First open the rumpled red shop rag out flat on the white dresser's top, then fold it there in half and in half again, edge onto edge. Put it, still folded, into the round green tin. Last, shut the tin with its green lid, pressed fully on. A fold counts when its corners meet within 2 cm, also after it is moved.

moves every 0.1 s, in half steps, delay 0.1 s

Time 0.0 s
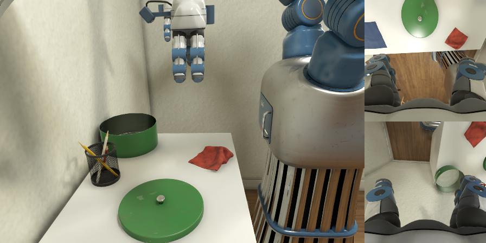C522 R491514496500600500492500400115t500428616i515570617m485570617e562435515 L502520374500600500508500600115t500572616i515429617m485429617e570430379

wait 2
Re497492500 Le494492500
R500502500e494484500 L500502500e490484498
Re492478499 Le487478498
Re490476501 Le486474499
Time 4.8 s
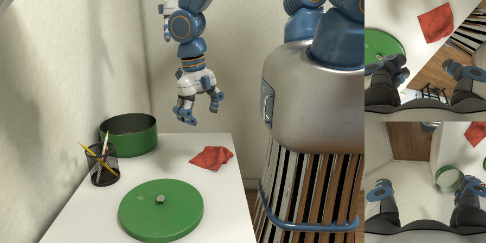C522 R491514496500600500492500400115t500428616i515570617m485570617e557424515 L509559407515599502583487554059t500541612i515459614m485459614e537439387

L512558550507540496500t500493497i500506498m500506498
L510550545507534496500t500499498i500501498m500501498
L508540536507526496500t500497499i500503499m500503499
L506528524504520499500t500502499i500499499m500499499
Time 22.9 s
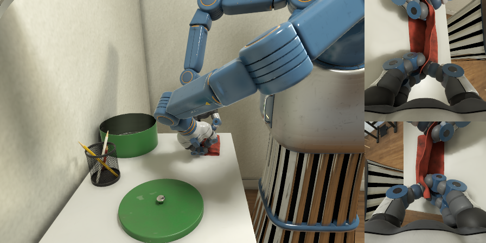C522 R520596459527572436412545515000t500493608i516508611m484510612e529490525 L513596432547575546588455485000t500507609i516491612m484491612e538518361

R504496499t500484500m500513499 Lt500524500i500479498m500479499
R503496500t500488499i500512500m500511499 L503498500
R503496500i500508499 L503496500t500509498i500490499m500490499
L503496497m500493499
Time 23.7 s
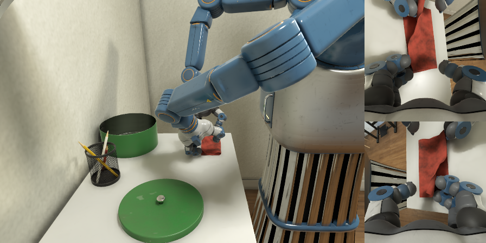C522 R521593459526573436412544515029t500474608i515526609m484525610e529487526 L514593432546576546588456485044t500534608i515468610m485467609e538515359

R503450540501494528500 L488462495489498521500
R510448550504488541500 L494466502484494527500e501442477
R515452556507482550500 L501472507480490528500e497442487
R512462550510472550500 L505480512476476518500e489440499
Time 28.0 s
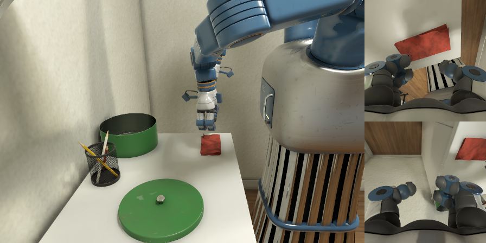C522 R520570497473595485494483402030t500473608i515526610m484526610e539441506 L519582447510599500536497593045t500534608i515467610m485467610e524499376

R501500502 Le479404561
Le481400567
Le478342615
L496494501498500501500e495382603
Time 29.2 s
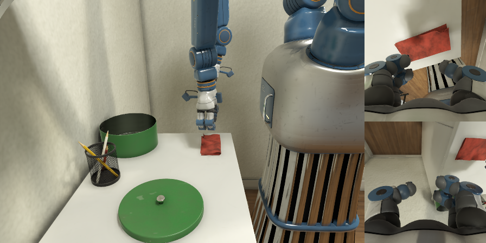C522 R520570497473595485494483402030t500473608i515526610m484526610e539441506 L519582447510599499537497593045t500534608i515467610m485467609e524456420

Le514490543
Le511494533
L500498500
hold
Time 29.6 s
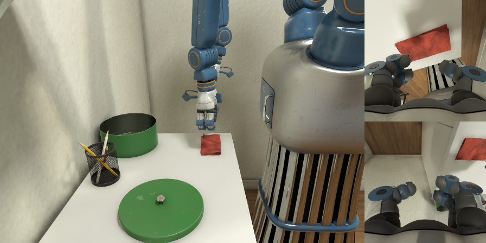C522 R520570497473595485494483402030t500473608i515526610m484526610e539441506 L519582447510599499537497593045t500534608i515467610m485467610e527454429

hold
hold
L503526500500482506500t500504502i500496502m500496502
L503552500498464513500t500509505i500492504m500492504
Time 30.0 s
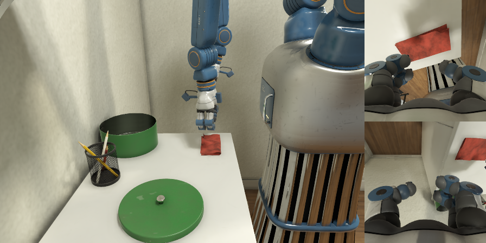C522 R520570497473595485494483402030t500473608i515526610m484526610e539441506 L519582447510599499537497593045t500534608i515467610m485467609e527454429

L501562502496466514500i500492504m500492504
L500558500496472514500
L502550499495482510500
L502538499495494504500i500498501
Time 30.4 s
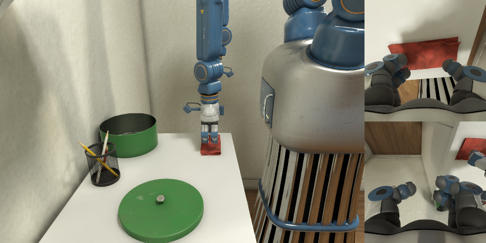C522 R520570497473595485494483402030t500473608i515526610m484526610e539441506 L519595447501600498513501599059t500542612i515460613m485460613e528464442

L500520500
L500508497498502501500
L502508487497520500500
L507508475497542500500
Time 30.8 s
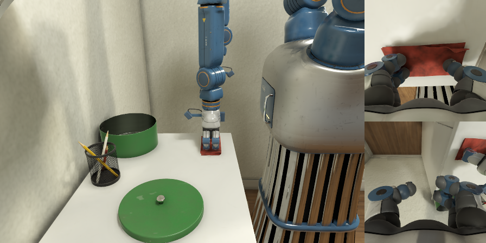C522 R520570497473595485494483402030t500473608i515526610m484526610e539441506 L519599447499600498511502599061t500542612i515459614m485459614e528468446

L511508467497552497500
L512506463497554497500
L511506464497554500500t500500501
L509506465496556501500
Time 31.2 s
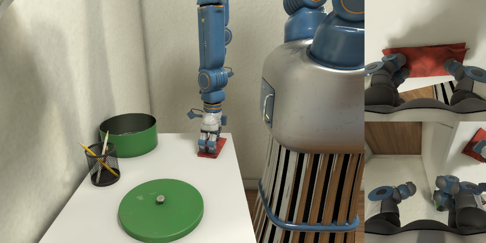C522 R520570497473595485494483402030t500473608i515526610m484526610e539441506 L520599441499600499544501590062t500544612i515459614m485459614e527468443

L511506467496556501500
L511506467497556500500t500499501
L509506465497556500500e511516530
L509506465496556501500e515520538
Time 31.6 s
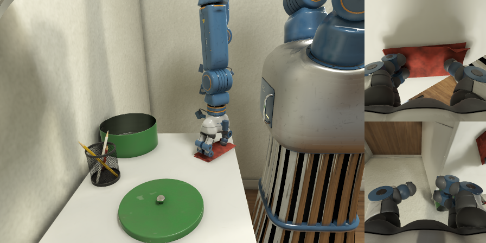C522 R520570497473595485494483402030t500473608i515526610m484526610e539441506 L522599435498600500577501564062t500544612i515459614m485459614e527468443

L511506467497556503500t500499501e517522544
L509506465497554503500e517528544
L508508464497554503500e519532549
L508508466497556503500
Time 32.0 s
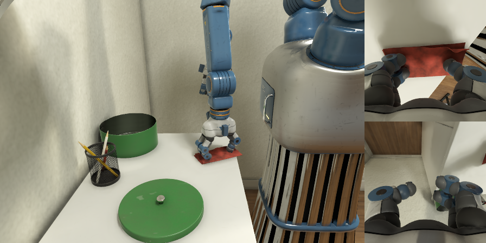C522 R520570497473595485494483402030t500473608i515526610m484526610e539441506 L523599428498600501596502528061t500542612i515459614m485459614e529470449

L508508469497552503500
L507508472498544504500t500501502
L504508483498528504500
L502508493t500503502
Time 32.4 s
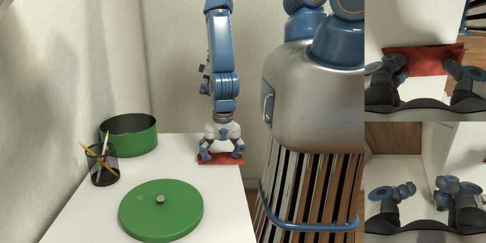C522 R520570497473595485494483402030t500473608i515526610m484526610e539441506 L525599421498600501600502491060t500541612i515458614m485459614e532475455

Lt500503501
Lt500504501
hold
Lt500504501
Le487498479
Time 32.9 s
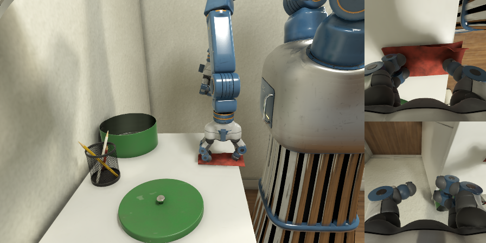C522 R520570497473595485494483402030t500473608i515526610m484526610e539441506 L525599421498600501599502487060t500542613i515458614m485459614e532476456

Lt500504501e470482444
Le470486439
Lt500504501e475490445
Lt500504501e481496451
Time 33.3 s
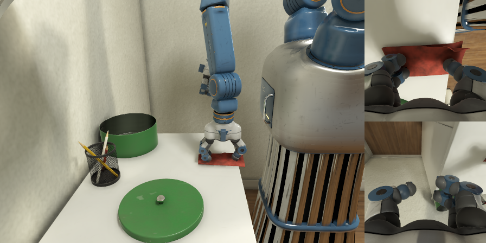C522 R520570497473595485494483402030t500473608i515526610m484526610e539441506 L525599421498600500599502487061t500542613i515458614m485459614e527471445

Le484500458
Lt500504501e487502464
Le489504470
L504498499e494496476
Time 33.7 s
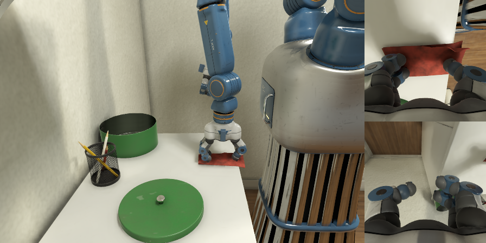C522 R520570497473595485494483402030t500473608i515526610m484526610e539441506 L525599421498600500599502487062t500543613i515458614m485459614e523468432

L506472498500500500500
L517458501501500507500t500502500
L545472503502496527500t500498499
L562492501504492544500t500497499
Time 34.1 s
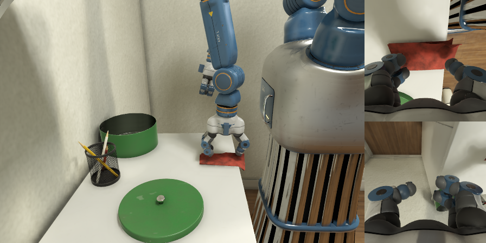C522 R520570496473595485494483402030t500473608i515526610m484526610e539441506 L528593421493600501599507488065t500546613i515458614m485459614e523463429

L554514498504494553500
L539536495504496553500
L520546496504498544500
L503546500503500534500
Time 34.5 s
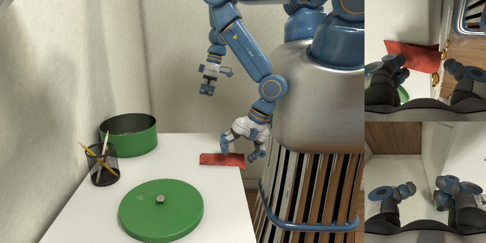C522 R520570497473595485494483402030t500473608i515526610m484526610e539441506 L538598420457590503590543493062t500543613i515458614m485459614e527483448

L484530503502500520500
L473510502501500507500
L479500503
hold
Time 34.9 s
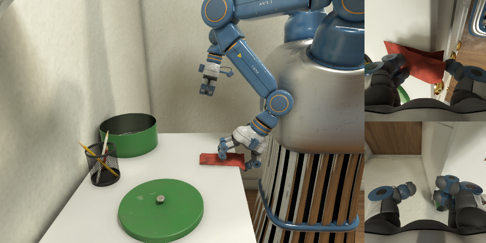C522 R520570497473595485494483402030t500473608i515526610m484526610e539441506 L534603420446584504584554493062t500543613i515458614m485459614e528497450

hold
hold
L500500500
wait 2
L498500501
hold
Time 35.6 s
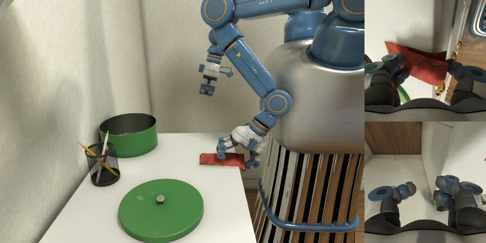C522 R520570497473595485494483402030t500473608i515526610m484526610e539441506 L534603420446584504584554493062t500543613i515458614m485459614e527496449

hold
hold
L500494500499500496500t500495497i500505497m500505497
L497488500499500490500
L497482500499500487500t500495497i500505497m500505497
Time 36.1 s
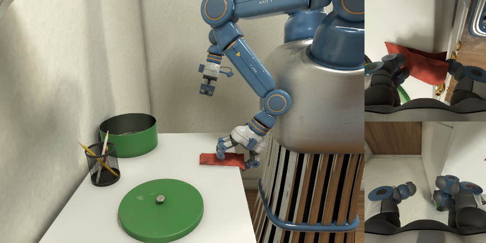C522 R520570497473595485494483402030t500473608i515526610m484526610e539441506 L534603421447585504585553493061t500543612i515459614m485460613e527495449

L497482500498500486500t500495497i500504497m500505497
L497484500498500486500t500495498i500504498m500505498
L497486500501500486500t500495499i500504499m500505499
L497492500501500486500t500495499i500505499m500504499
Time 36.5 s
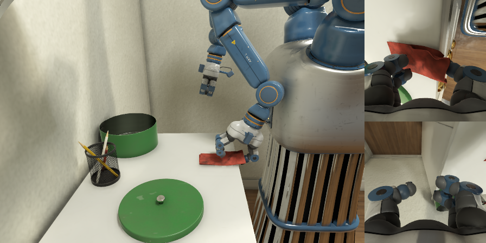C522 R520570497473595485494483402030t500473608i515526610m484526610e539441506 L533599421456590503590544493049t500537609i515465610m485466610e526485448

L497496500499500487500t500495500m500505500
L497498500499500487500t500494500i500506500m500505500
L497500500499500487500t500495500i500505500m500505500
L500502500498500489500t500495500i500505500m500505500
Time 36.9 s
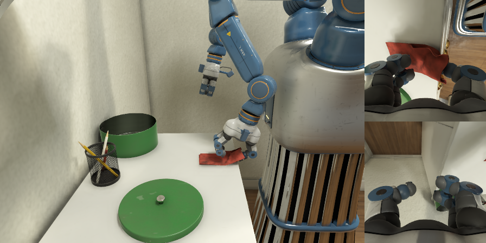C522 R520570497473595485494483402030t500473608i515526610m484526610e539441506 L532598421466594503594534493039t500531608i515469610m485470609e525478444

L503502500499500490500t500494500i500506500m500505500
L506502500t500495500i500506500m500505500
L506502500t500495500i500506500m500505500
L507502499t500494500i500506500m500505500e502506509
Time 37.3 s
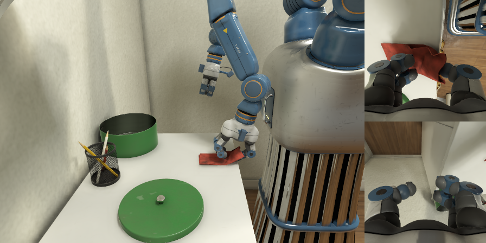C522 R520570497473595485494483402030t500473608i515526610m484526610e539441506 L532598421472596502596528492029t500526608i515474610m485475609e525476442

L507500499t500494500i500506500m500505500
L506500500t500494500i500506500m500505500
L506502500t500494500i500506500m500505500
L507502499t500494500i500506500m500505500
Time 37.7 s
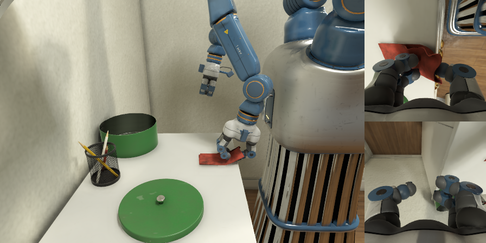C522 R520570497473595485494483402030t500473608i515526610m484526610e539441506 L534599420472596502596528492016t500519608i515481610m485480610e525477444

L507500499t500494500i500507501m500506500
L506500500t500494500i500507502m500506501
L506500500t500494499i500508500m500507502
Lt500494499i500507499m500507501
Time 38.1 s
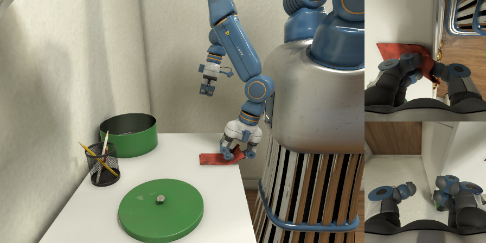C522 R520570497473595485494483402030t500473608i515526610m484526610e539441506 L535599420472596502596528492004t500513609i515487611m485486610e525478444

Lt500494500m500507500
L500500500t500495500i500504499
Li500504498m500504498
Lt500500498i500501499m500505497
